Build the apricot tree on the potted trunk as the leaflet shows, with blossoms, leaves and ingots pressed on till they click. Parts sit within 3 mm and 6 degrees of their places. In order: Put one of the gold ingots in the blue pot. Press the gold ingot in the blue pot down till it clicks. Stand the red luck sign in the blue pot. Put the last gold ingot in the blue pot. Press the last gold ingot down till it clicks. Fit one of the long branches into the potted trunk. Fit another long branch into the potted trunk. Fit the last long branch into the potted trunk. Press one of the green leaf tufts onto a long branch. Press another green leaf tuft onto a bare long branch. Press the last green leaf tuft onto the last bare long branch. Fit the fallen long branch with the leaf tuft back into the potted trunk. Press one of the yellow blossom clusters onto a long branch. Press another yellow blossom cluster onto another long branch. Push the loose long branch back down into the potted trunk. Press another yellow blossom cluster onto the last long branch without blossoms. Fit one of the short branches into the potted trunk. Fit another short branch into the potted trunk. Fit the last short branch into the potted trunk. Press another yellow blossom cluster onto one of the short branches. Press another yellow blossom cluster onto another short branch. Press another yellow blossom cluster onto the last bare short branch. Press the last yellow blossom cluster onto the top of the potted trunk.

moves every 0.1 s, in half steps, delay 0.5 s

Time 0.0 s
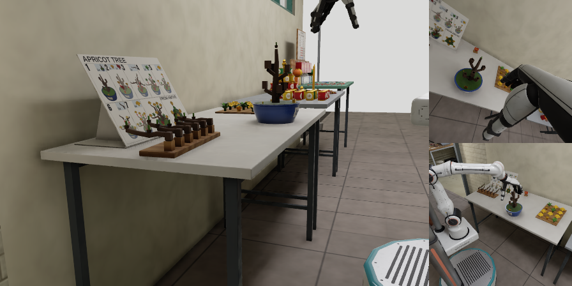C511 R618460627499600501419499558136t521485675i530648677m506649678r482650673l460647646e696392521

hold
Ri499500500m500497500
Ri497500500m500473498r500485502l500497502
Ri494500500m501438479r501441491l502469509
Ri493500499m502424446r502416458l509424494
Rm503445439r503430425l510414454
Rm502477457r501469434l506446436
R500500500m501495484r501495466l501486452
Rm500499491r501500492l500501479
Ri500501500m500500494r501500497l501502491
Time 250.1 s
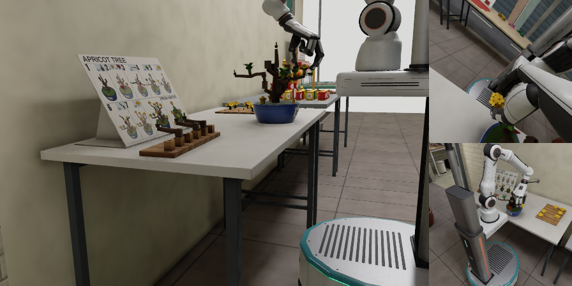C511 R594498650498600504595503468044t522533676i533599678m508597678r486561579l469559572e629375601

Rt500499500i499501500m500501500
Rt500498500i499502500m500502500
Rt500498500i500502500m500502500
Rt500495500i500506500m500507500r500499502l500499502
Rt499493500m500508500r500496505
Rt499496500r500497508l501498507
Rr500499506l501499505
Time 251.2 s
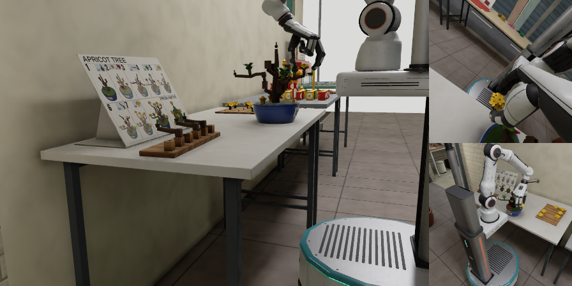C511 R594498650499600503595502468062t521524677i533607678m508607678r486557584l469557575e629375602

Rr500500503l500500502
R500496500t500497500i500503500m500502500r500500503l500501502
R502482499t500495500i500505500m500504500
R502464499
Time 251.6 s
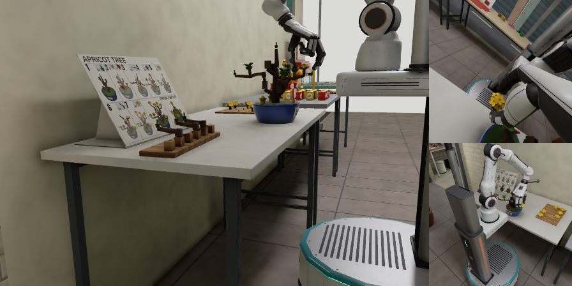C511 R594498650499600503595502468061t521525676i533607678m509608678r486557590l470555582e629375602

R499454503500498500500
R495452507500492500500
R487458519500482500500
R478468531499472498500
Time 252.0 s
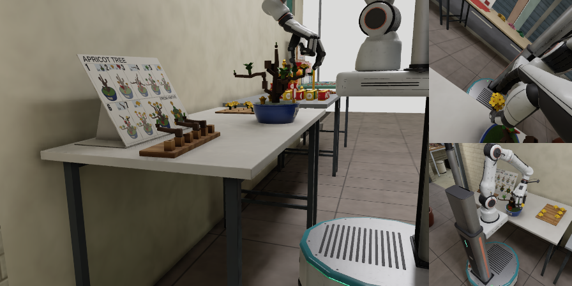C511 R594496650499600503595502468066t521523676i533610678m509610678r486557594l470555584e630375601

R470482540501466497500
R467494544502462499500
R465506545502462499500
R460516548502462499500
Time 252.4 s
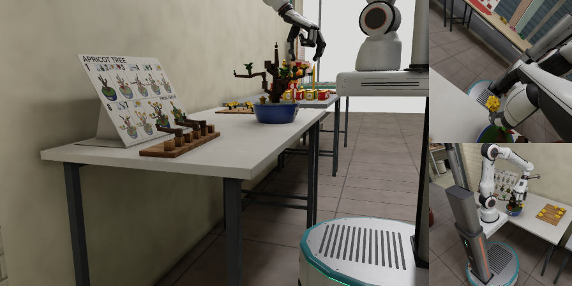C511 R593485653498600503597503477070t521521676i533612678m509612678r486557594l470555585e634374598

R457532550503462501500
R456542552503462501500
R454550553503462501500
R452556553504460503500
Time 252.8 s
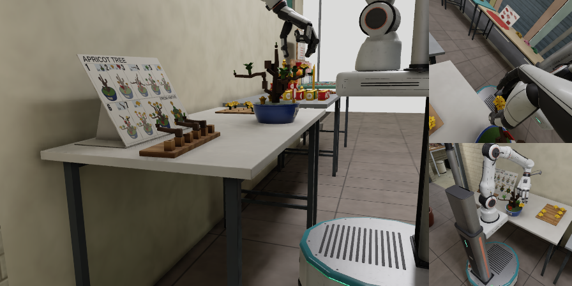C511 R586484661498600503600502502070t521521676i533612678m509612678r486557594l470555585e629375600

R453558552504460503500
R453558552504462503500
R452560553504462503500
R452560550502460503500
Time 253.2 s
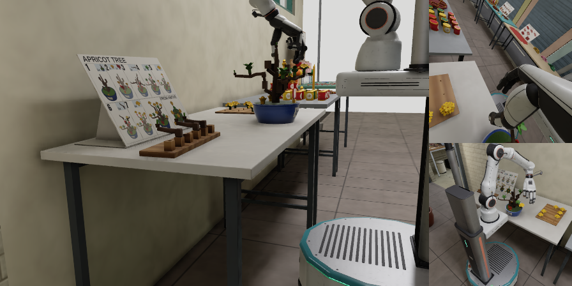C511 R576493673499600503595501530070t521521676i533612678m509612678r486557594l470555585e621378606

R452562550503460505500
R452562553505462504500
R452562553504462503500
R453562552502462503500
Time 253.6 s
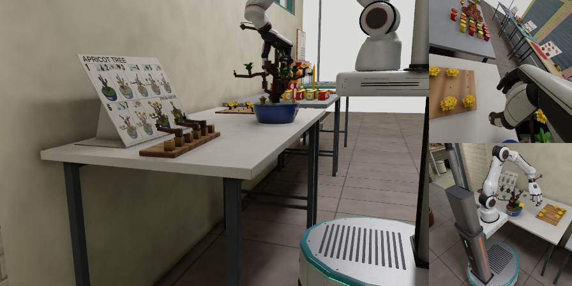C511 R565506684498600503582500557070t521521676i533612678m509612678r486557594l470555585e611383612

R458558547503464505500
R464550541505470504500
R474538531504478503500
R483522519502486503500
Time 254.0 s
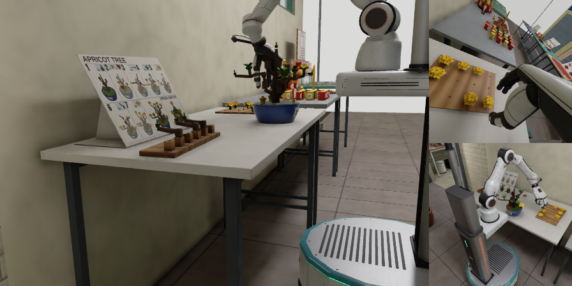C511 R554520696496600503562500578070t521521676i533612678m509612678r486557594l470555585e603390619

R493508508
hold
hold
hold
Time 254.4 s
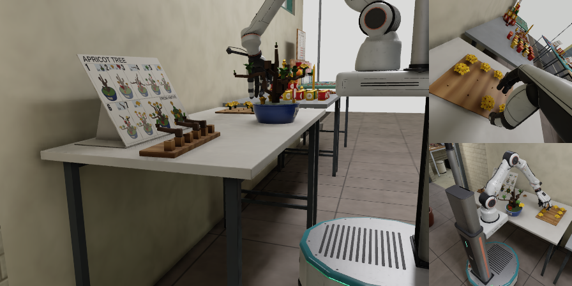C511 R545532705495600502543500590070t521521676i533612678m509612678r486557594l470555585e598396626

hold
hold
hold
hold
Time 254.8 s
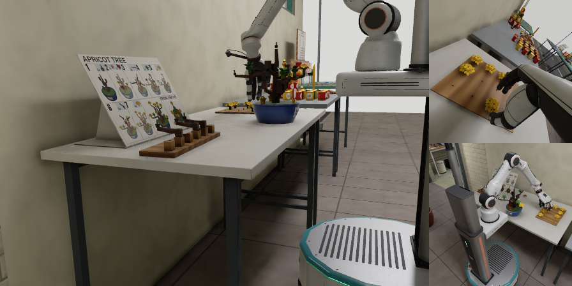C511 R544533706494600503541500591070t521521676i533612678m509612678r486557594l470555585e598397627

R501516497t500506500i500495500m500495500
R501532497
R501536497t500506500i500495500m500495500
R503528496t500504500i500495500m500495500
R503522496t500503500i500494500m500495500
R502516499t500503500i500494500m500495500
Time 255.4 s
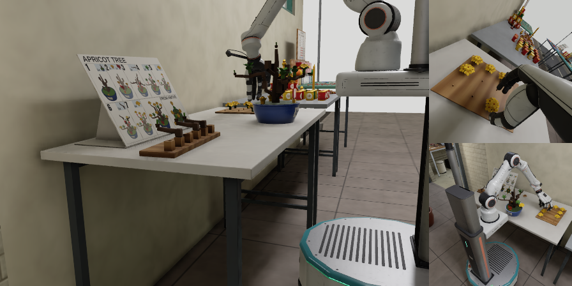C511 R544534706494600503541500591068t521522676i533611678m509611678r486557594l470555585e597398627

R500510500t500504500i500494500m501495500
R502506499t500504500i500494500m501495500
Rt500499500i500494500m500495500
Rt500502500i500499500m500499500
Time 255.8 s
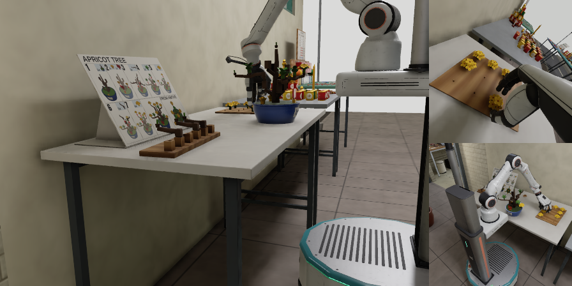C511 R544541706494600503541500591054t522528677i533604678m508604678r486557594l470555585e594401629

Rt500508499i500498499m500498499r500500497l500501498
Rt501514497i499496498m500497498r500500496l501501496
Rt501514497m500495498r500500496
Rt501513498i499493499m499493498r500500496l501501496
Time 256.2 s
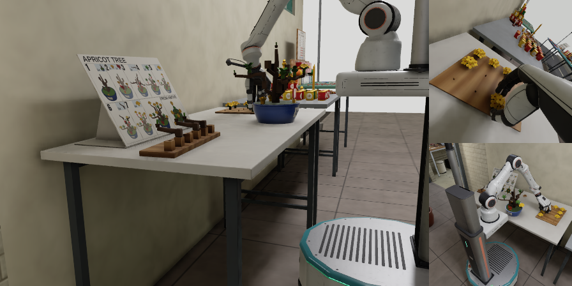C511 R544543706494600503541500591048t522530677i534598679m509599678r486557594l470555585e594402629

R502496499t501515498i499491499m499491498r500500496l501501497
R502484499t502524495i499487497m499487496r500500496l500501497
R502468499t502528493i499486496r500501496l500501497
R499448494500498500500t502529492i498485496m500486495r500501496l500501497
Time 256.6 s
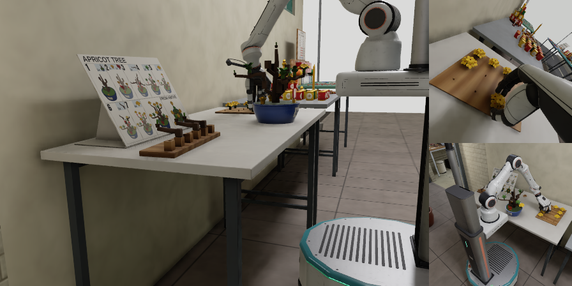C511 R544543706494600503541500591046t522532676i533598678m509599678r486557590l470556581e594402629

R494432485500496500500r499501496l500501497
R488424466500494500500t503529493r499501496l500501497
R480422449499490498500
R476424438499488498500
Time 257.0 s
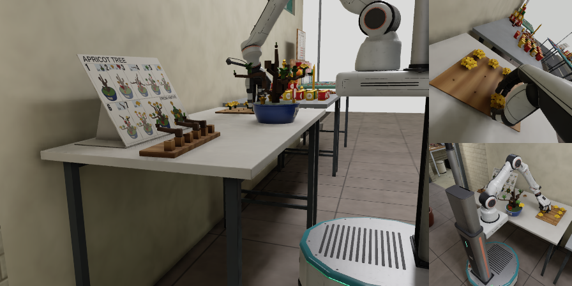C511 R544539706494600503541500591044t521532676i534597678m509598678r486558585l470558576e595401628

R472426431499486498500r500502499l500500499
R474432425496486497500
R474436425496488497500
R471438424497488499500
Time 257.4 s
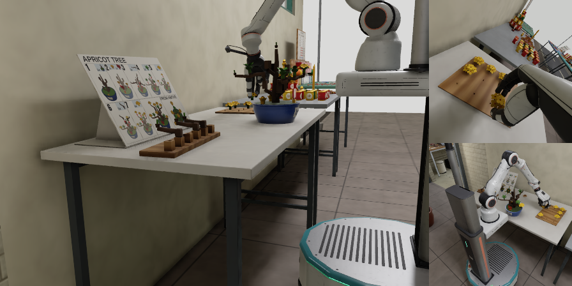C511 R541522697494600503535499594044t521532676i534597678m509598678r486559581l469559573e601391620

R470438423497488499500
R470440423496488497500
R468444419496488497500
R468448415497490499500
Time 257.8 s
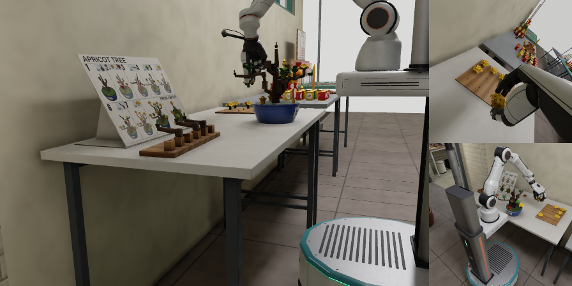C511 R535507681494600502526499597044t521532676i534597678m509598678r486560580l469559572e608384609

R468454415497490499500
R470458418497490499500
R471462424497492499500
R478470441497494499500
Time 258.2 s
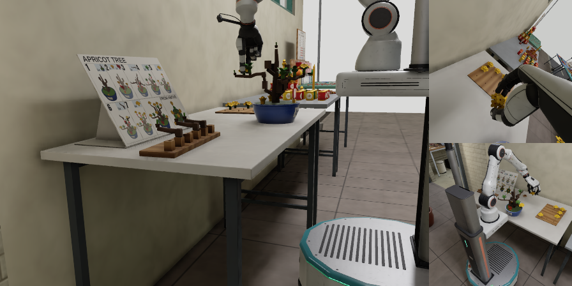C511 R528495663495600501517500598044t521532676i534597678m509598678r486560580l469559572e614379600

R487482464497496499500
R494494485
R500498496
hold
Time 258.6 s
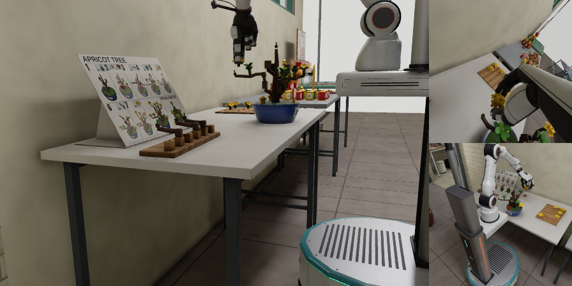C511 R522487647496600501512499599044t521532676i534597678m509598678r486560580l469559572e617377594

hold
R503494496498504501500
R504490491498510501500
R507486480500520500500
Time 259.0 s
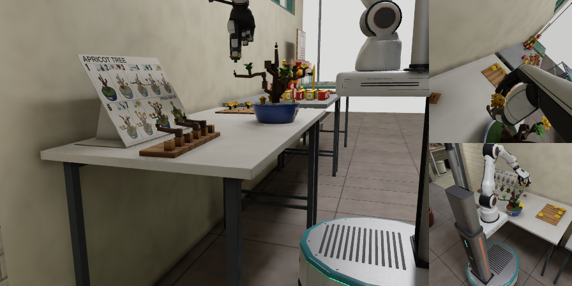C511 R520485642496600500510500600044t521532676i534597678m509598678r486560580l469559572e617377593

R512482468500528500500
R515482462500534500500
R518484462499536498500
R520488459499536498500
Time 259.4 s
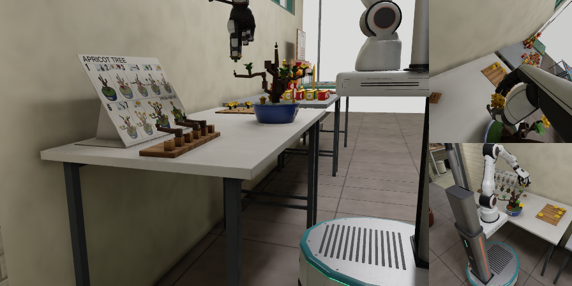C511 R520484641495600499514501599044t521532676i534597678m509598678r486560580l469559572e617377593

R522490458499536498500
R525492458499536498500
R526496460499536498500
R527498457500536500500
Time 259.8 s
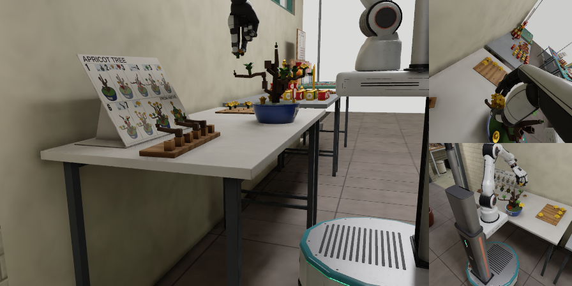C511 R523480634495600501537501593044t521532676i534597678m509598678r486560580l469559572e614378591

R528500457500536500500
R529502454497536499500
R530504456497536499500
R535504455499536498500
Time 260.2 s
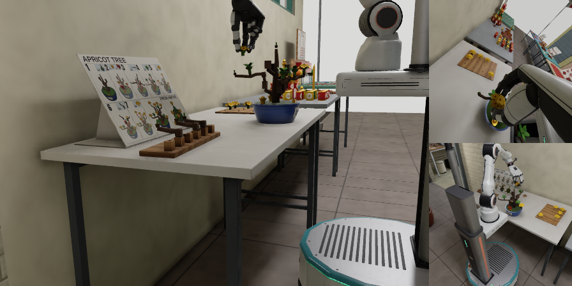C511 R528478624495600502562501579044t521532676i534597678m509598678r486560580l469559572e612379590

R538502453499536498500
R538504453500536500500
R541506454500536500500
R545510454497536499500
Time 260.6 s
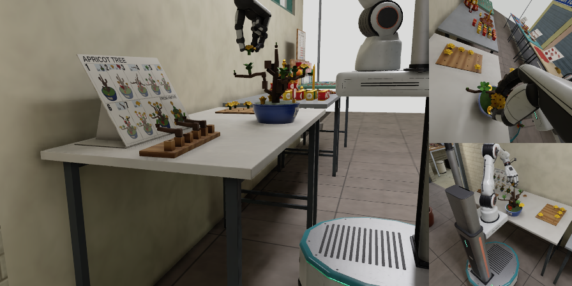C511 R534479615495600504581502559044t521532676i534597678m509598678r486560580l469559572e610380588

R547512453497538499500
R545514454499536498500
R547516453499536498500
R549516452498536501500t504529493r499501499
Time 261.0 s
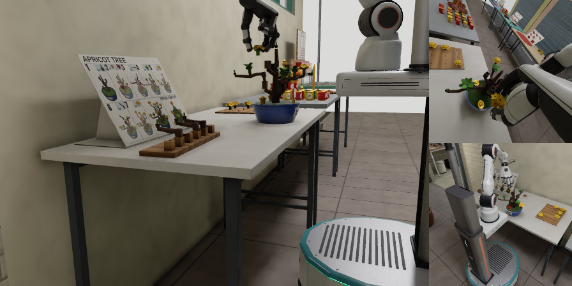C511 R543480603496600506595502531044t521532676i534597678m509598678r486560580l469559572e611379587

R549514452498536501500
R546512456497534499500
R540510461497530499500
R530506472497522499500
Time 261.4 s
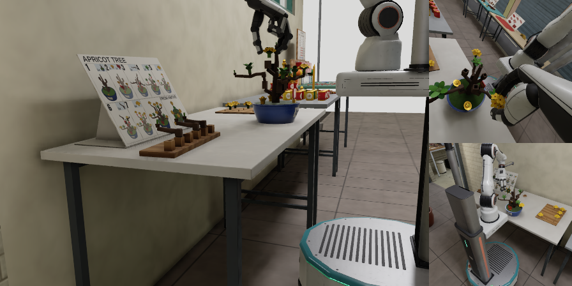C511 R553484592498600507600502504044t521532676i534597678m509598678r486560580l469559572e615378587

R521502484497514499500
R510502494
hold
hold
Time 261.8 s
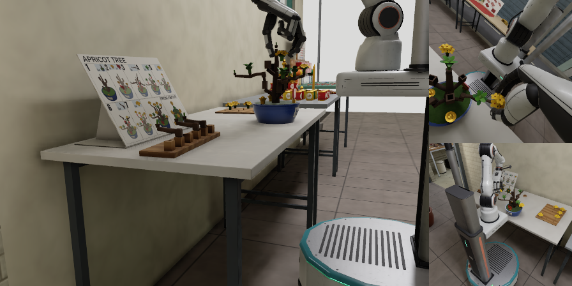C511 R561487584499600508598503481044t522532677i534597678m509598678r485561579l468559572e620376586

R503498501
hold
hold
hold
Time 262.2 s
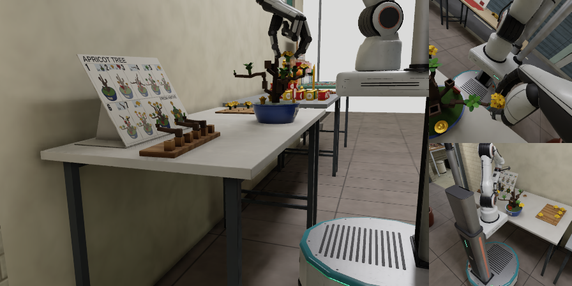C511 R564487581500600507597502475044t522532677i534597678m509598678r485561579l468559572e622376587

R502500503
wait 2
R503498501
hold
R504506503
R506518503503500501500
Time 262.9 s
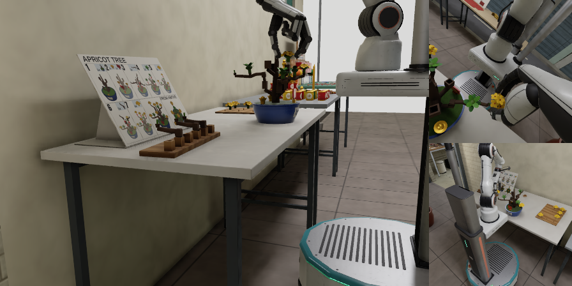C511 R564487581500600507597502475044t522532677i534597678m509598678r485561579l468559572e622376587

R509528504
R509530504
R506524503
R504516503
R503512501
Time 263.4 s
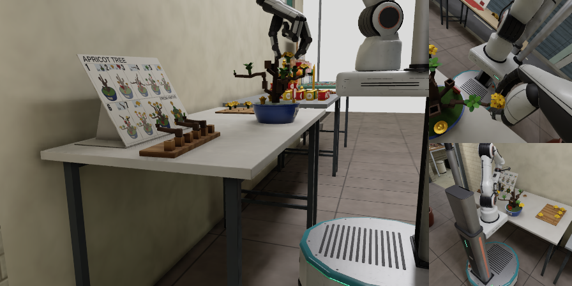C511 R564489582500600508597502475044t522532677i534597678m509598678r485561579l468559572e621376587

R503514501
R501510502500498500500
R502504503
hold
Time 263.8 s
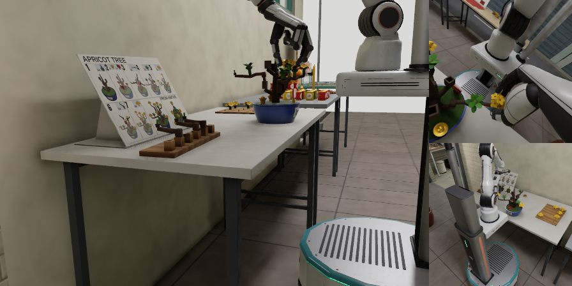C511 R565495582500600508597502475044t522532677i534597678m509598678r485561579l468559572e619377586

hold
hold
R503508501
R503518501
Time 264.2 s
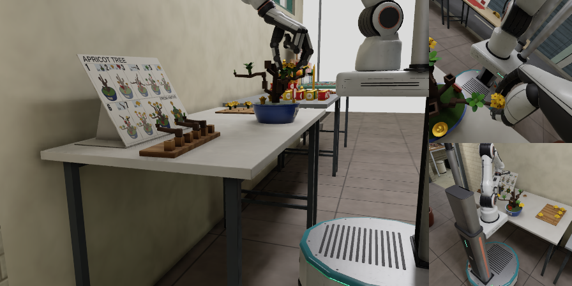C511 R565497582500600508597502476044t522532677i534597678m509598678r485561579l468559572e618377586

R501522502
R501522502
R502520503
R501508506
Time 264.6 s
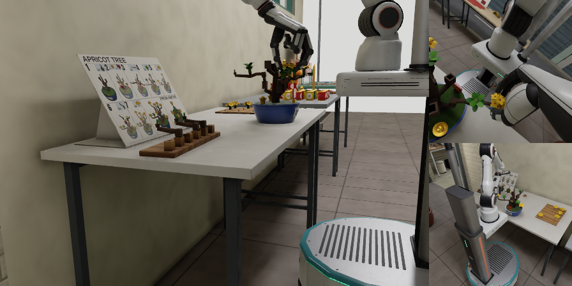C511 R565498582500600508597502476044t522532677i534597678m509598678r485561579l468559572e618377586

R502498508
R501490506
R501492506
R502496503
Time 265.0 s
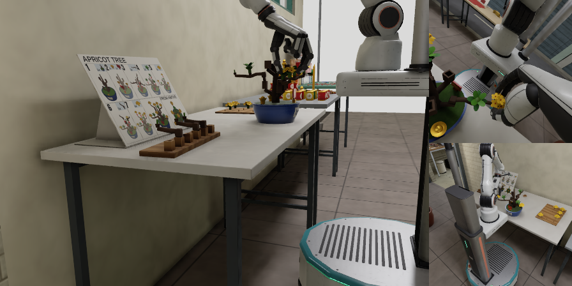C511 R565501582500600508597502476044t521532676i533597678m509598677r485561579l468559572e616378586

hold
hold
Rt502522495i499490498m500490497
Rt501508499i500496499m500496499
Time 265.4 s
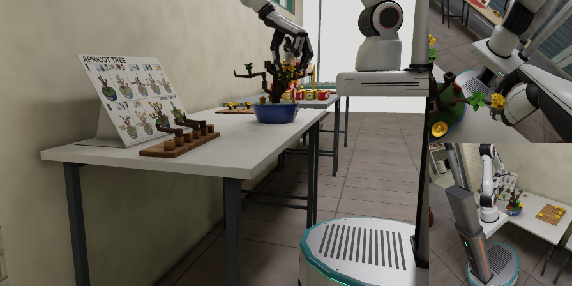C511 R565500582500600508597502476044t522532677i533597678m509598677r485561579l468559572e617377586

R501500502t500499500i500501500m500501500
Rt500499500m500501500
Rt500498500i499502500m500502500
Rt500498500i500502500m500502500
Rt500495500i500507500m500506500r500499502l500499502
Rt500494500i500508500m500507500
Rt500497500r500497508l501497507
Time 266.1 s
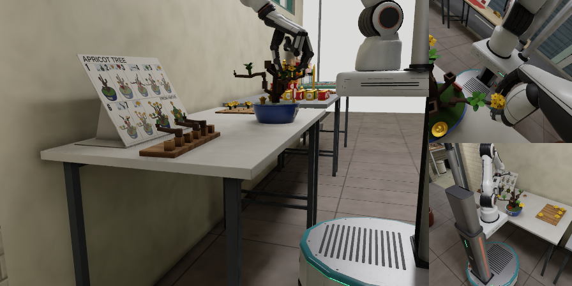C511 R565500582500600508597502476048t522530677i534599678m509600678r485561579l468559572e617377586

Rr500498506l501499504
Rr501496506l502498508
Rr501498505
Rl501499505
Rr500500503
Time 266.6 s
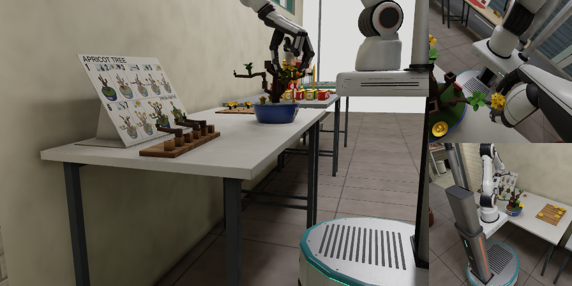C511 R565500582500600508597502476060t521525677i533606678m509606678r485560581l468558574e617377586

Rr500501502
R503496501t500498500i500503500m500503500
R503480501r499501502
R501466502m500502500
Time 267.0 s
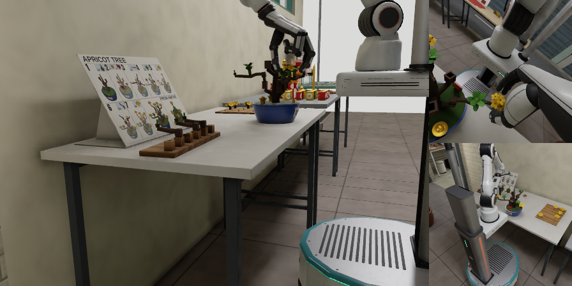C511 R565500582500600508597502476061t521525677i533607678m509608678r486556590l470555583e617377586

R501462502500498500500
R498464505500494500500
R491460512500486500500
R485456518498476501500
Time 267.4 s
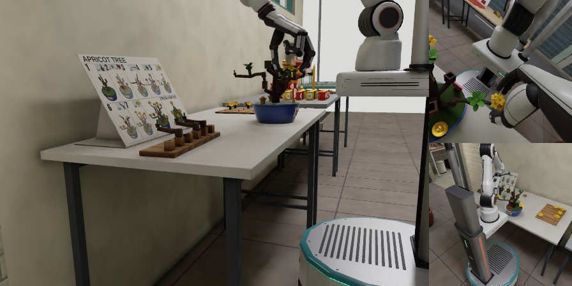C511 R565497582499600508597502476065t521523677i533610678m509610678r486557593l470555584e618377586

R479454523497468499500
R473452529497464499500
R470458533497462499500
R471462535500462500500
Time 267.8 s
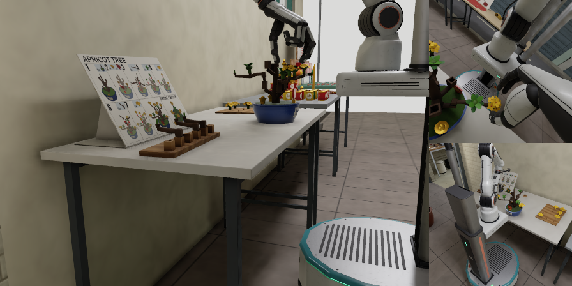C511 R564489583499600507598503482066t521523677i533610678m509610678r486557594l470555584e622376587

R472470536500462500500
R473474538499462498500
R472478541499462498500
R472482541500462500500
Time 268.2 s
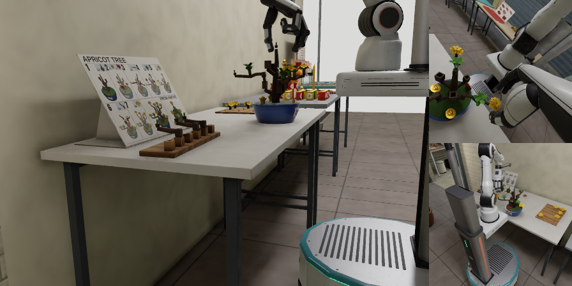C511 R559479589497600503600503508066t521523677i533610678m509610678r486557594l470555584e623375586

R472482541500462500500
R473482543499462498500
R473486543499462498500
R476488543500462500500
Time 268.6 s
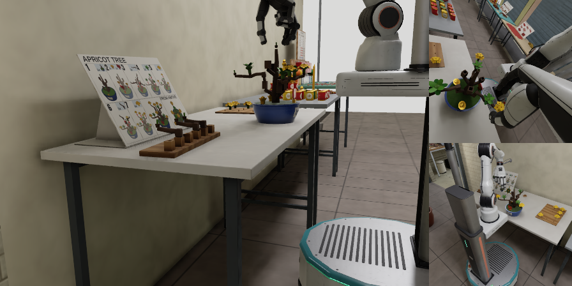C511 R552473597497600500593503537066t521523677i533610678m509610678r486557594l470555584e623375587

R478492542498462501500
R478496542497462499500
R481504543499462498500
R483510544500462500500
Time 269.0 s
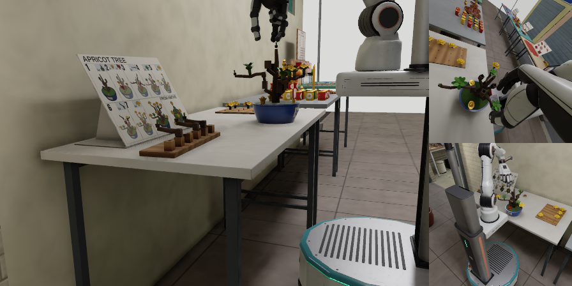C511 R546470605499600498578503562066t521523677i533610678m509610678r486557594l470555584e623375587

R485516543500462500500
R485520543500462500500
R485524543500462500500
R487528542500462500500
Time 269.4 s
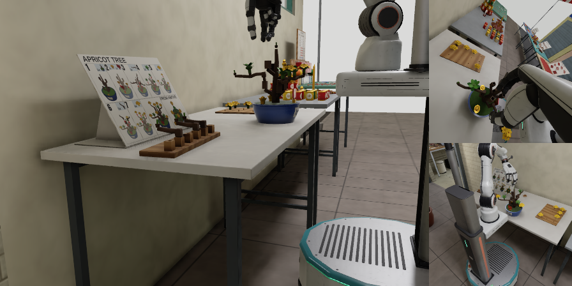C511 R541469616501600495554503584066t521523677i533610678m509610678r486557594l470555584e625375588

R489532541500462500500
R490534540502462499500
R494532538502464499500
R495532532500466500500
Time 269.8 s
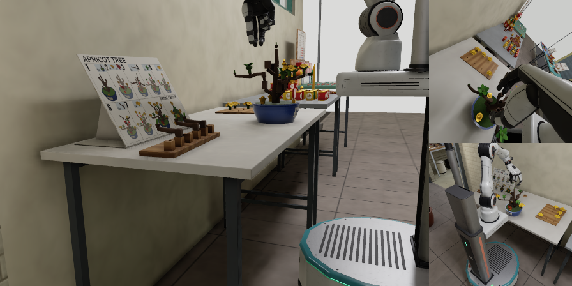C511 R537474624504600495531504595066t521523677i533610678m509610678r486557594l470555584e627374589

R499524523501476502500
R502516515501486502500
R501506506501494502500
R501502502501498502500
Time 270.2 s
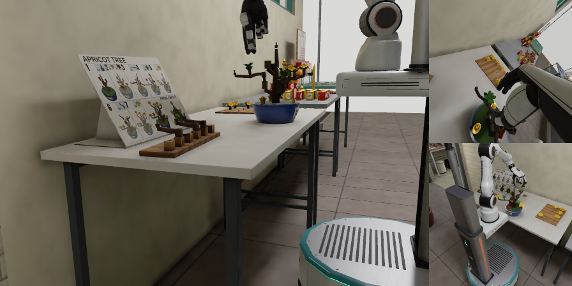C511 R535482634508600496499504600066t521523677i533610678m509610678r486557594l470555584e628374590

hold
hold
R500522500t500503500i500497500m500497500
R498544501t500506500r500500499
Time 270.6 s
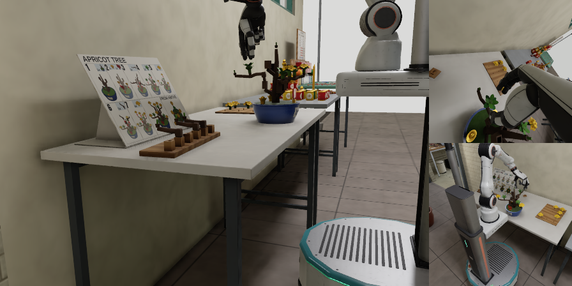C511 R534485636509600497489504599066t521523677i533610678m509610678r486557594l470555584e629374591

R498548501t500502500i500498500m500498500r501500500
R500534500
R502520499r500500501
R502512499
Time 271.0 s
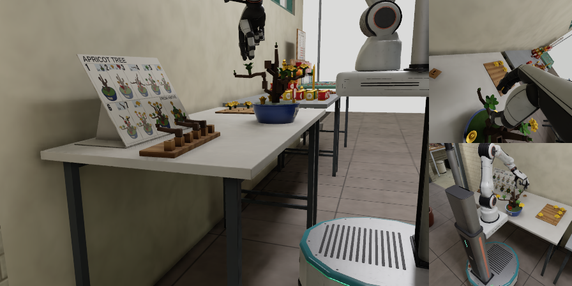C511 R534487636508600498489503599065t521523677i533610678m509610678r486557594l470555584e628374591

R502504499500498500500
R503500501
hold
hold
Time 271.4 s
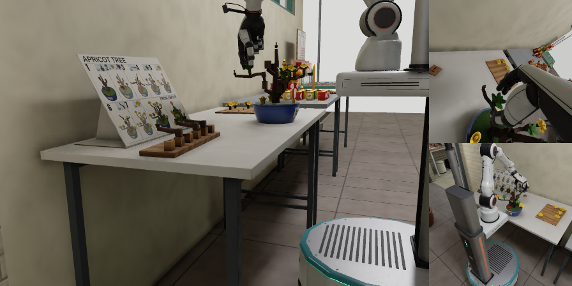C511 R534495636508600498489503599061t521526677i533608678m509608678r486557594l470555584e623375592

Rt500503500i500497500m500497500
Rt500505500i500495500m500495500
Rt500505500i500495500m500495500
Rt500504500i500495500m500495500
Rt500504500i500495500m500495500
